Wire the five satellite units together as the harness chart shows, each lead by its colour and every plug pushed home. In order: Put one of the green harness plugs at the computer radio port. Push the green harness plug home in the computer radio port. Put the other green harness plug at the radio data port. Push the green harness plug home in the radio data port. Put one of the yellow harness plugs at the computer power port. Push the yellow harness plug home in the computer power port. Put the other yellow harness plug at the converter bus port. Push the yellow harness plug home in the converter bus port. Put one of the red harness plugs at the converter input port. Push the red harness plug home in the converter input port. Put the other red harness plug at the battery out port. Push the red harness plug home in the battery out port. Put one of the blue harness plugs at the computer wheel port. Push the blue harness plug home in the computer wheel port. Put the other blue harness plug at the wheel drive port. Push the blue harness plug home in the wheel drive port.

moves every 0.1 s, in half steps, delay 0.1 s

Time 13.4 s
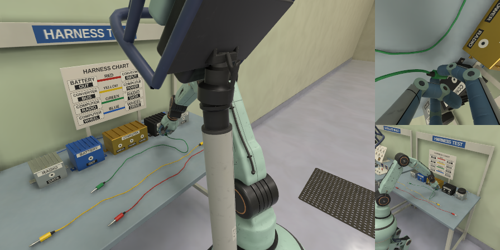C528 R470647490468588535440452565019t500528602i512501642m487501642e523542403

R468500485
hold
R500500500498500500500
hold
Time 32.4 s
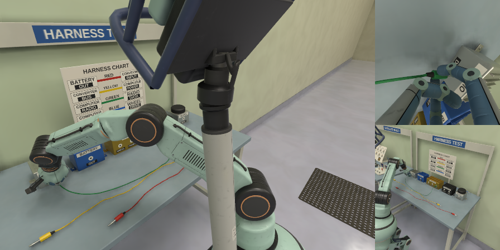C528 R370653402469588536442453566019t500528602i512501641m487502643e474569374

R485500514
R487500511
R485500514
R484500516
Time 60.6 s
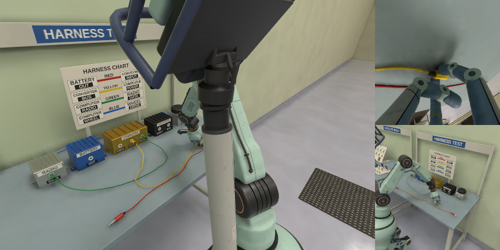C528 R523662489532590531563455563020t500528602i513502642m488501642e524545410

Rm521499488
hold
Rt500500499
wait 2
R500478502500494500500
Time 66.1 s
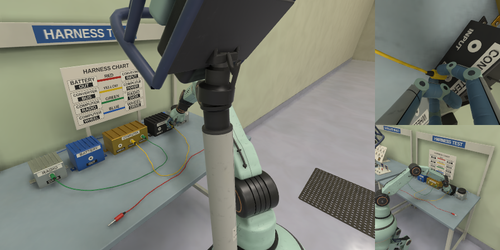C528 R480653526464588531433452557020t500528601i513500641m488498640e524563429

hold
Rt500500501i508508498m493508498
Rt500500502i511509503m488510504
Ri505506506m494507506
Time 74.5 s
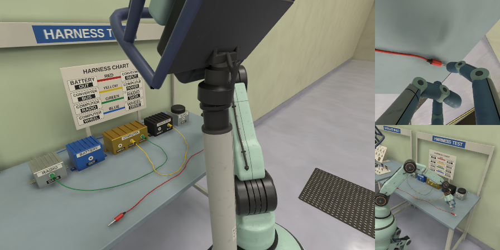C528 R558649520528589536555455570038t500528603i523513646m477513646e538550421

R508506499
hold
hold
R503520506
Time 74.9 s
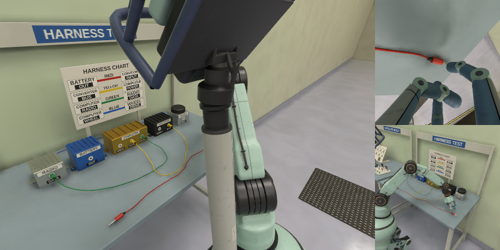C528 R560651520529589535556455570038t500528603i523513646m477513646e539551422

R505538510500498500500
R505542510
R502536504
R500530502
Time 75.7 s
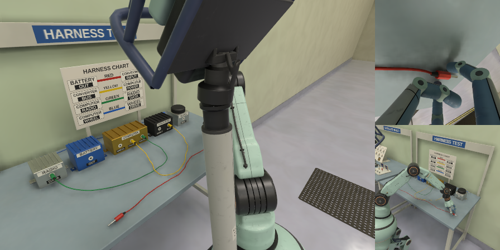C528 R561662522528589535555455570038t500528603i523513646m477513646e540556428

hold
Ri492495500m509495501
Ri485491496m516491495
Ri481489490m519489490
Ri481489489m519489489
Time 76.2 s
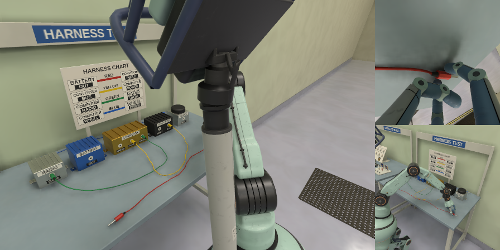C528 R561662522528589535555455570029t500528603i517510646m484509646e540556428

Ri481491488m519491488
Ri479495487m521495487
Ri478499487m521497487
hold
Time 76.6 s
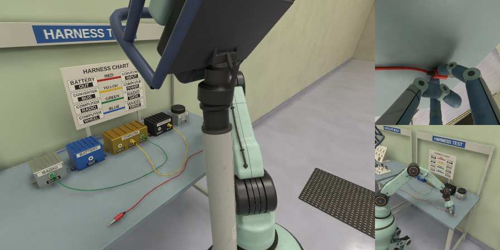C528 R561662522528589535555455570020t500528603i513501642m488501642e540556428

Rt500500499m520498488
hold
hold
hold
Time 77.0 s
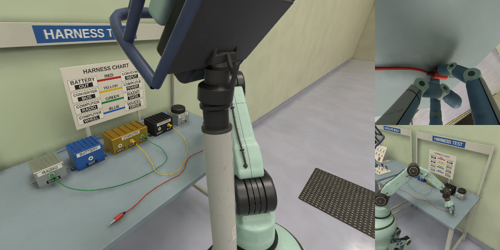C528 R561662522528589535555455570020t500528602i513502642m488501642e540556428

R492472499500496500500
R481444496500490500500
R463442492500478500500
R445454490500468500500
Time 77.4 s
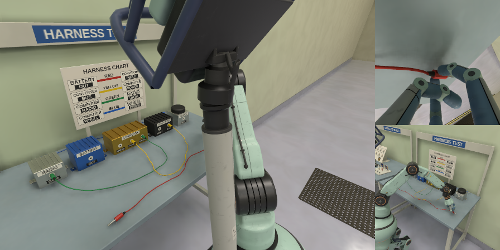C528 R559656522527589537553454572019t500528602i513502642m488501642e539553425

R438468489502464500500
R438480489502462500500
R445490490500462500500
R449494489500464502500
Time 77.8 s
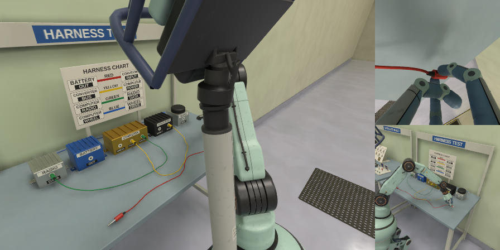C528 R546649519517589543532453583019t500528602i513502642m488501642e537548418

R451494489500464502500
R453494489500462500500
R453498491500462500500
R453498493500462500500
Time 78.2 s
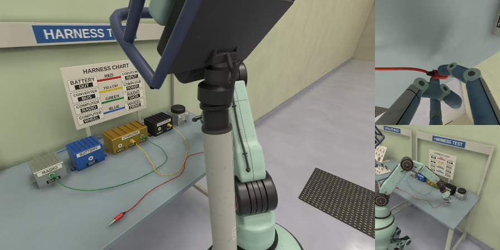C528 R534647517504589546508453588019t500528602i512502642m488501642e535545414

R453496493500462500500
R453496493500462502500
R453498493500464502500
R453500495500462500500
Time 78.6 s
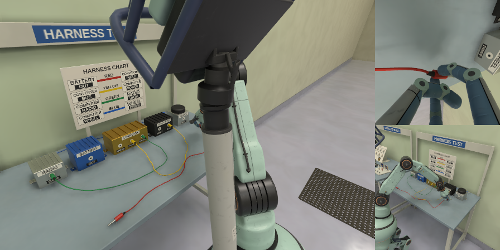C528 R523647516491588546483453587019t500528602i512502642m488501642e535545413

R451500495500462500500
R447500496502462500500
R443500496502462502500
R440500501500462502500
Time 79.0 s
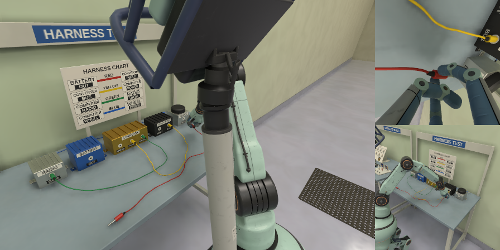C528 R512647515478588542459453578020t500528602i512502642m488501642e533546414

R436500501500464500500
R432500503500468500500
R436500503500476500500
R446502504500484502500
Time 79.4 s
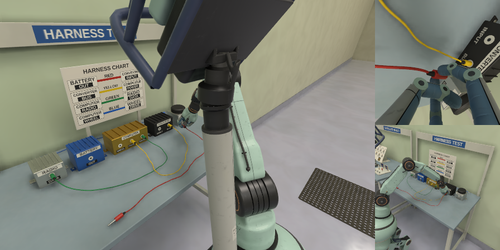C528 R498647515468588535440453564019t500528602i512502642m488501642e530549417

R468500503
R490500501500498500500
hold
hold
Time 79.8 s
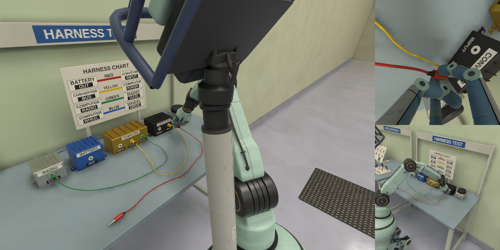C528 R490647515465588532435453560019t500528602i512502642m488501642e528551419

R482508482
R462518464
R449522459
R444524464
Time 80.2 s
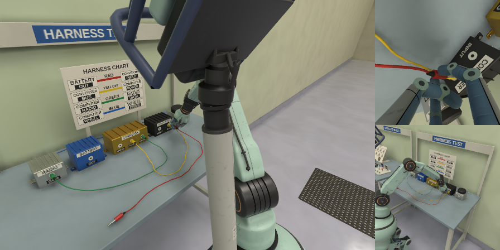C528 R486649511465588532435453560020t500528602i512502642m488501642e527550417

R445518480
R451512495
R466506506
R481502512
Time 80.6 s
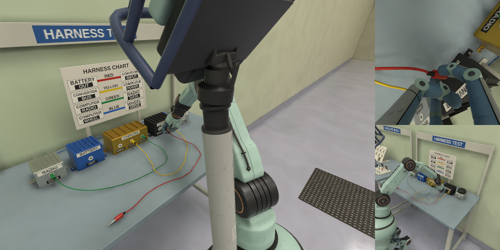C528 R474653507465588532435453560019t500528602i512502642m488501642e522551417

R485500514
R487500511
R487500511
R486498516
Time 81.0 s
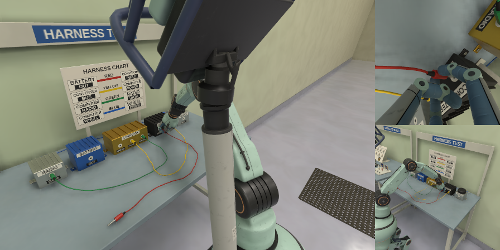C528 R470653509465588532435453560019t500528602i512502642m488501642e520554419

R484500516
R484500516
R487498513
hold
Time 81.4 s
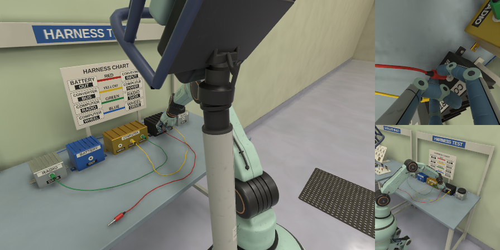C528 R467653512465588532435453560019t500528602i512501641m488499641e519557421

hold
hold
Rt500500499i509506498m491506498
Rm492507499
Rt500500501i508507498m492508498
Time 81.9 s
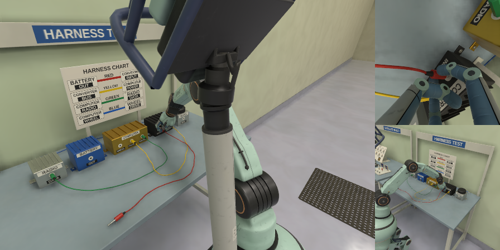C528 R467653513465588532435453560020t500528601i513500640m487499640e518557421

R500502500i512509501m489509501
Ri507508505m493508505
Ri501504505m498505505
Ri496501504m503502504
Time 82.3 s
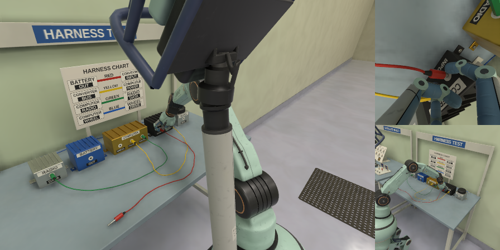C528 R467653513465588532435453560038t500528602i525511640m476510640e518557421

Ri498501504m502501503
Ri499501503m501501503
hold
hold
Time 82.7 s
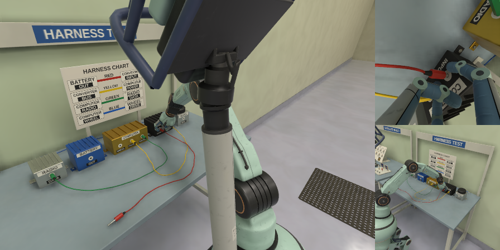C528 R467653513465588532435453560039t500528602i523513646m477513646e518557421

hold
R511500489498502500500
R522502478498504498500
R525500475498504498500
R524500477498504498500
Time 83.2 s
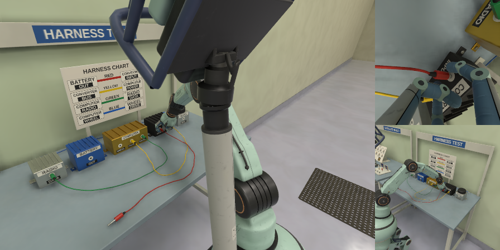C528 R469653511466589532436453561038t500528602i523513646m477513647e519555420

R515502486
hold
hold
hold
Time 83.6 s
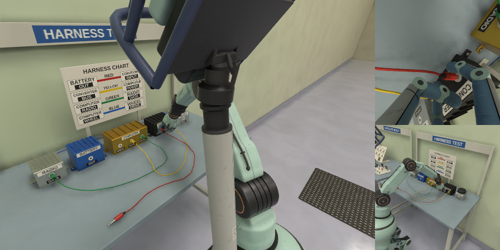C528 R472653507467589532437454562038t500528602i523513646m477513647e520553418

Ri491495500m508495500
Ri491495502m510495502
Ri490495501m510494501
Ri488493498m512493498
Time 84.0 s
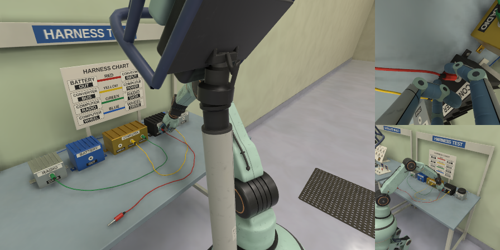C528 R472653508467589532437455563031t500528602i518510647m482510647e520553418

Rm510494497
Ri493496498
Ri493496498m508496497
Ri489495496m512495495
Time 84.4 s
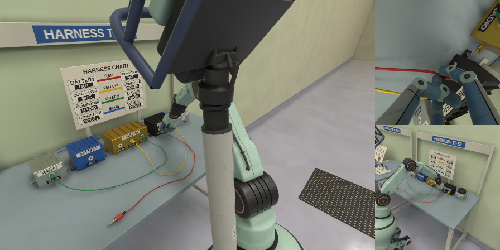C528 R472653508467589532437455563017t500528602i510505647m490505647e520553418

Ri485493493m516494492
Ri483493491m519493490
R502500500t500500499i481493488m521493487
Ri480494488m522494487
R500500500
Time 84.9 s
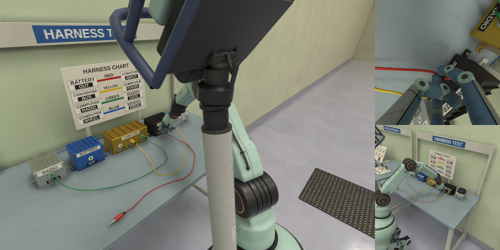C528 R472653508467589532437454562015t500528602i508502647m491503647e520553418

R494500505
R487500511
R482500518
R480502520
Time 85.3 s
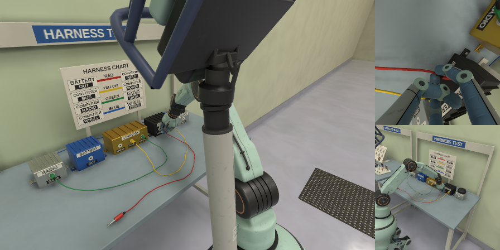C528 R471653509468589531437455563015t500528601i509497645m492497645e520554419

R476502523t500500501i494513500m505512500
R476502523i495517501m504517502
R480500518i497518502m501519503
Rt500500499i498519502m501519503
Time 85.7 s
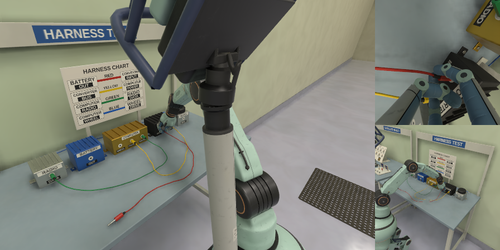C528 R468654512468590531436455563014t500528602i508498644m492498645e518557421

R496494502i497518503m502519503
R504494498
R509494493
R511494491
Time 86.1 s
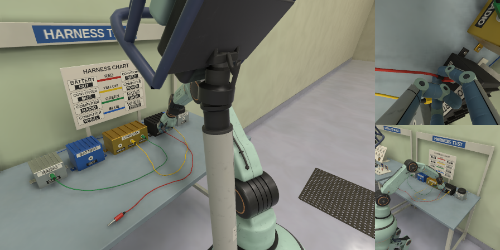C528 R469654511468589531436455563017t500528601i509506647m491506647e518557421

R507492493
Rt500500501i494488495m507488495
Ri492483493m509484493
Ri492485493m509486494
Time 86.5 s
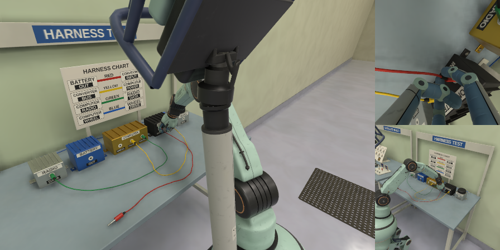C528 R470654509468589531436455563019t500528602i509507648m490508648e519555419

Ri495495496m505496497
Ri510505499m491506499
Ri509506499m492507499
Ri509506499m492508499
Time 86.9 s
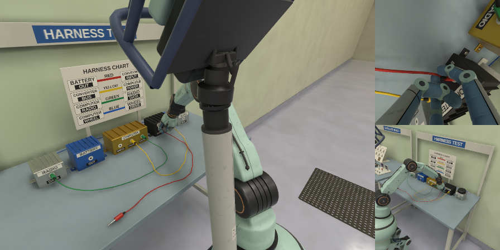C528 R470654509467589531437455563018t500528602i511503645m490502645e519555419

Rt500500499i512509501m489509501
Ri508507502m490508502
Rm493505502
Ri501502501
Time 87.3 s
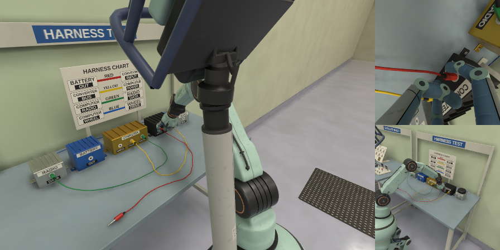C528 R470653509467589532437455563036t500528601i523512646m478512646e520554419

Rt500500501
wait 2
R508476485
R516454466
R520450440500494500500
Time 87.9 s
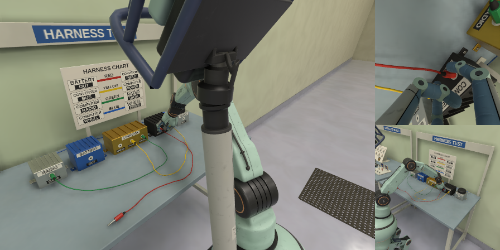C528 R471650507467589532437454562038t500528602i523513647m477513646e520553417

R519460415500486500500
R513472402500478498500
R505482397498472498500
R499490398498468498500
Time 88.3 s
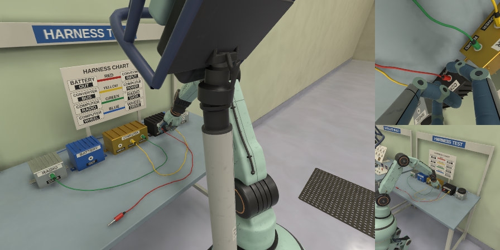C528 R475642489464589528429454554038t500528602i523513647m477513646e525541404

R493494398498464500500
R489498403498462500500
R486500409498462498500
R484500411498462498500
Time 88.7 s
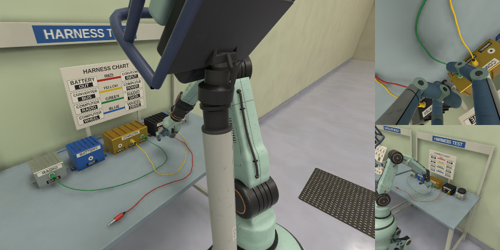C528 R473640467458589518418454534038t500528602i523513647m477513646e529535392

R483500417500462500500
R481500422500462500500
R480502424498462498500
R477502422498462498500
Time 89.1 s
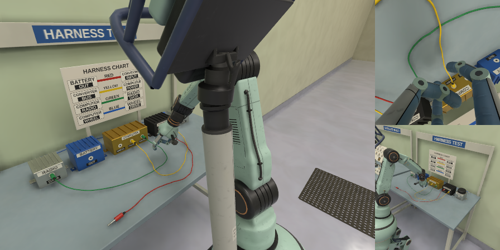C528 R469640448455589506411455509038t500528602i523513647m477513646e532532385

R478502426498462500500
R478502426498462500500
R478502426500464500500
R476502424500464500500
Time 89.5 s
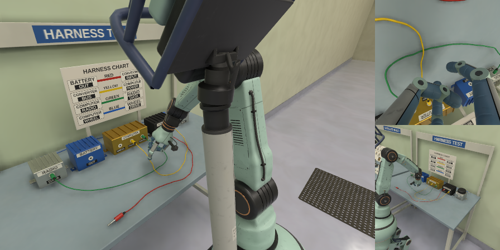C528 R464641431456590493412456484038t500528602i523513647m477513646e533531381

R475504422498462500500
R473506422498462500500
R471506419500462498500
R471508415500464498500
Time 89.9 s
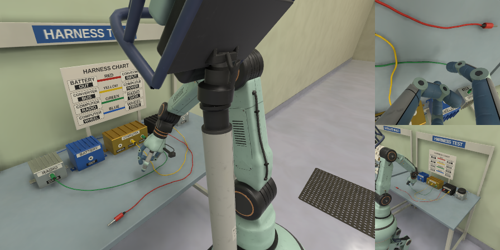C528 R458642414460590481420456460038t500528602i523513647m477513646e533530379

R470510411498464500500
R468512405498464500500
R465514403498466500500
R470520407498472500500
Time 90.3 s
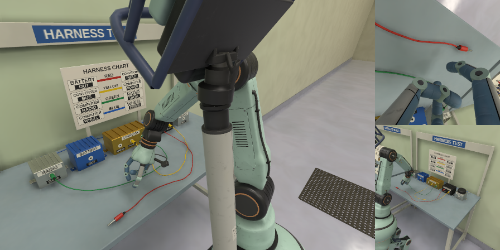C528 R451644393468590471433457439038t500528602i523513647m477513646e530531378

R472524412498478500500
R478524428498486502500
R486522447498494502500
R495512472
